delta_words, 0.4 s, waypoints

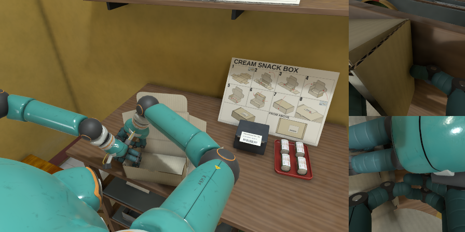R -196 595 634, -43 87 23, -86 -47 21, 0, tips 0 -3 127, 12 4 130, -12 4 130. L -184 663 597, 43 89 16, -86 35 37, 10, tips 0 12 129, 12 -15 131, -12 -13 131. Base. Camera 676, -2 59 80, 100 4 0

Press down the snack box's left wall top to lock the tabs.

R right 4 down 19 near 1 tipaway 0t500505497i500494496m500494496 L right 0 tipaway 0 close 3t500498500i500501499m500503498 B500500500
